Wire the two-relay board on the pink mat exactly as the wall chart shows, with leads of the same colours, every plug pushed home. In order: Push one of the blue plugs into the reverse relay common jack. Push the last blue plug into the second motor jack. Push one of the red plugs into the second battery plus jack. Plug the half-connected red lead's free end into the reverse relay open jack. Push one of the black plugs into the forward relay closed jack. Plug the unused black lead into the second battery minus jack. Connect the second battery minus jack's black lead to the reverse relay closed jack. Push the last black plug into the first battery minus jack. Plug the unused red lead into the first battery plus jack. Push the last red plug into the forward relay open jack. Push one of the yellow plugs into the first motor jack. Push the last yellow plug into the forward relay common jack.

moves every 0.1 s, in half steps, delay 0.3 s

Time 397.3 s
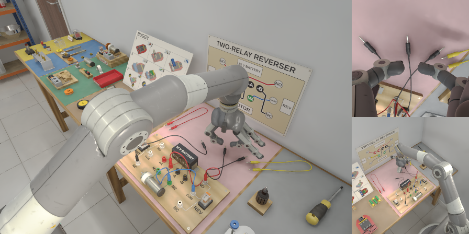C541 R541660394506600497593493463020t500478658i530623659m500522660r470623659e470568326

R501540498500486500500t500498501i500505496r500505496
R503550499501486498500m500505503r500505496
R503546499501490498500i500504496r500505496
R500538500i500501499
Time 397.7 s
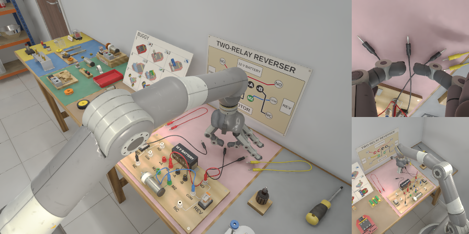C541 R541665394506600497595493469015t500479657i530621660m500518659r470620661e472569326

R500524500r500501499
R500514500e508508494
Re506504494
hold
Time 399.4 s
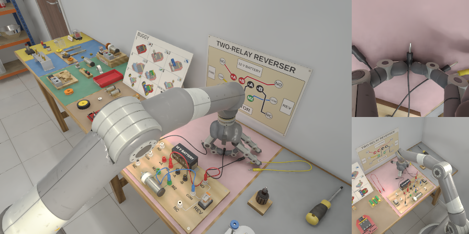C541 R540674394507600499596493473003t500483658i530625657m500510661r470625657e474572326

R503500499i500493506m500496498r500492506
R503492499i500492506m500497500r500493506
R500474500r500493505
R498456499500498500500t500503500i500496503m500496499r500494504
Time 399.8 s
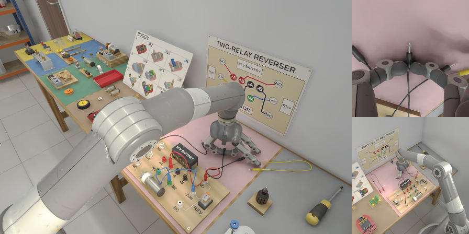C541 R541674394507600498596493473002t500483657i530619662m500509659r470618663e474572326

R494442500497488501500t500504499i500494504m500495498r500497502
R489436503495472503500i500493504m500494497r500495503
R480434504493452502500t500505498i500493504m500493496r500493504
R472436504491434501500i500492504m500492496r500492505
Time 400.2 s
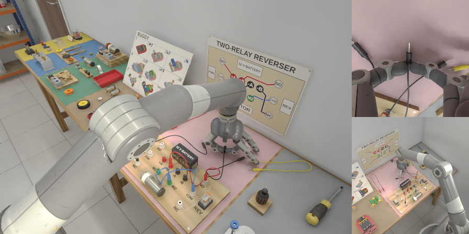C541 R541667394507600498597493475002t500483657i530613667m500509660r470611668e472569325

R469450505489424501500i500492505r500492504
R471466506487422500500i500492504r500493504
R474482504488420498500i500493503e490486491
R476494503489418496500i500496502r500495502
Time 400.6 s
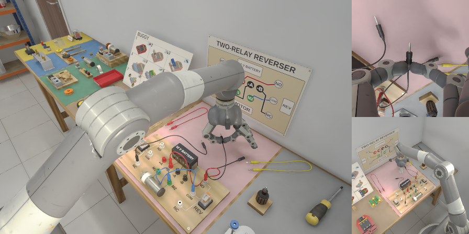C541 R536653395507600496598493516001t500484658i530603672m500509660r470604672e468563324

R479500502489418494500
R478500504490418493500
R479500502492418491500
R479500500494418492500e487474462
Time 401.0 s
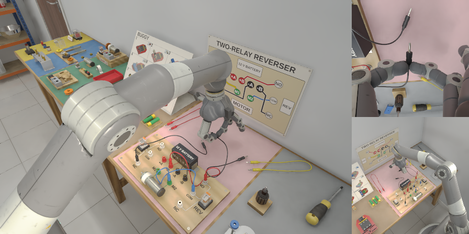C541 R530650396515599493564496577001t500484658i530596676m500509660r470595676e465559322

R477500501497418491500e489476457
R479500502497418489500e487476454
R477504499499418489500
R477512499501420490500
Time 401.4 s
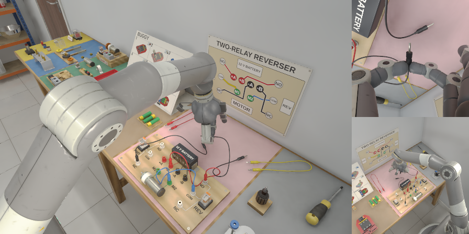C541 R526650396523597499514497599001t500484658i530595676m500509660r470595676e461554314

R475526499503428490500
R473536498502440492500
R475538492503462497500
R481536488503480499500
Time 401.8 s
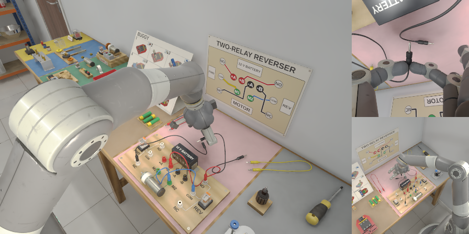C541 R521652397527595515453500588001t500484658i530595676m500509660r470595676e460550304

R487526489
R490516493
hold
R499502497
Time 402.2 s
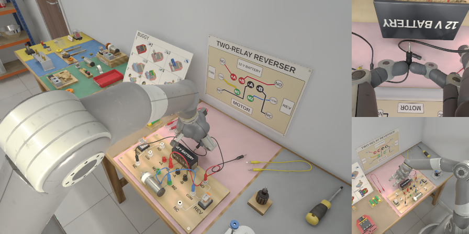C541 R516660395525594523432500573001t500484658i530595676m500509660r470595676e460550299

hold
hold
R499496497500498500500
R497490497
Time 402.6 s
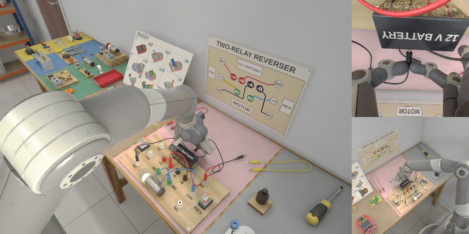C541 R515661394525594523432500573001t500484658i530595676m500509660r470595676e460550299

R494484494
R490480491497500501500
R488478490496500505500e493496487
R485478487494500506500e495498488
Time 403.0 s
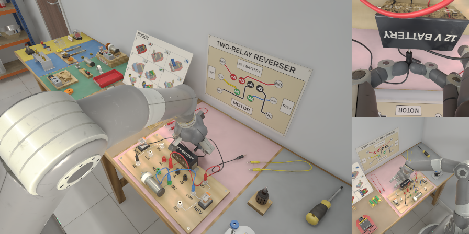C541 R514659394525594524431500573001t500484658i530595676m500509660r470595676e459549298

R484480484491502508500
R482482484490502512500
R484484484490500512500
R488488486490500512500
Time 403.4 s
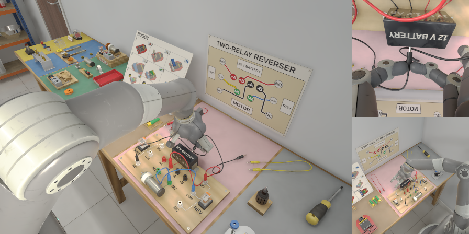C541 R511655391521596519432500573003t500483658i530595676m500510661r470595676e457548296

R487490489491500508500
R492494493494500505500
R495498496497500503500
hold
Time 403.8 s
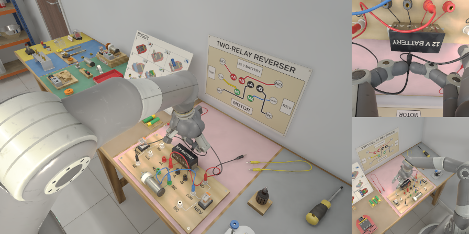C541 R508652388514598512432500573002t500484658i530595676m500509661r470595676e457548296

hold
hold
R502494501t500507496i500501499m500489493r500501500
R504488501t500511494i500502499m500484490r500502499
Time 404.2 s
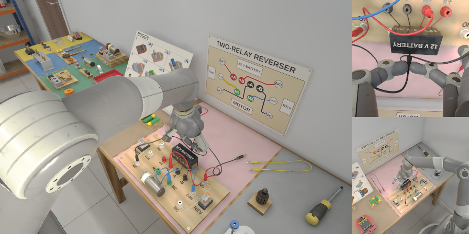C541 R507652387513599512432500573002t500484658i530595676m500509661r470595676e457548297

R503476503t500512493i500501499m500481488r500501500
R504462501r500499500
R498452487503498497500t500512493i500499500
R490448472504494495500i500499501
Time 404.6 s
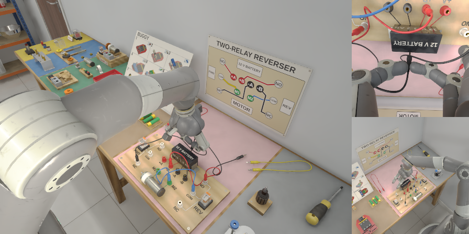C541 R508648388513599512432500573001t500484658i530596676m500509661r470597675e457548297

R483458455507490492500e422456467
R480474443510488488500e391448474
R479484441510488488500e380454489
R482494450507490492500e393468506
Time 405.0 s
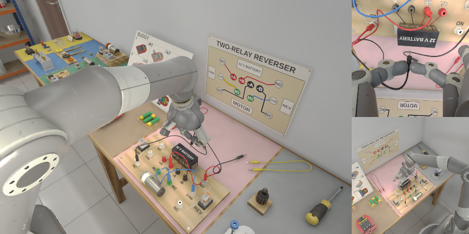C541 R506639382516597516428500570001t500484659i530596676m500509661r470595676e445541291

R485500460506492494500e406478519
R485502462506492494500e405484535
R485506462506492494500e407490550
R489522469506494495500e440496538
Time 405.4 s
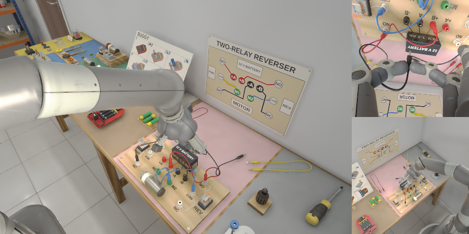C541 R502637371522595523423502564001t500484659i530595676m500509661r470595676e421533292

R495540477506496495500e482500509
R498554485
R497558497500498500500
R499548502500498500500
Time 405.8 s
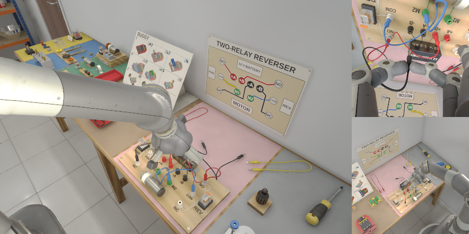C541 R500642364525593528421503561001t500484659i530595676m500509661r470595676e408532299

R500530500
R497514501
hold
R500500500
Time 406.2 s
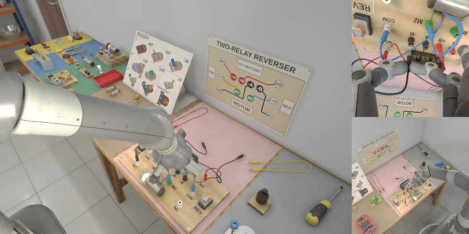C541 R500652364525592529420503560001t500484659i530595676m500509661r470595676e418533293

hold
Rt500513492i500502499m500480487r500502500
Ri500511494r500511494
Rr500511494
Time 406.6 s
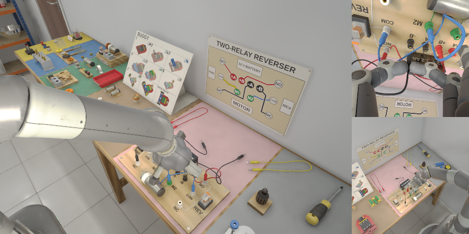C541 R500653364525592529420503560001t500484659i530595676m500509661r470595676e419533293

Ri500511494r500511494
Ri500511493r500511493
Ri500510493r500510493
Ri500510493r500510493
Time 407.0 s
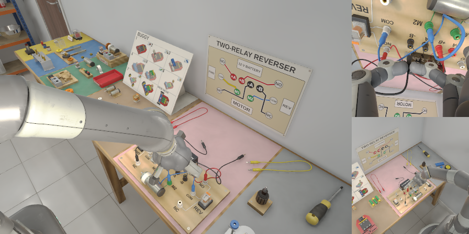C541 R500653364525592529420503560001t500484659i530606671m500509661r470607670e419533293

Ri500510492r500509493
Ri500510492r500508494
hold
hold
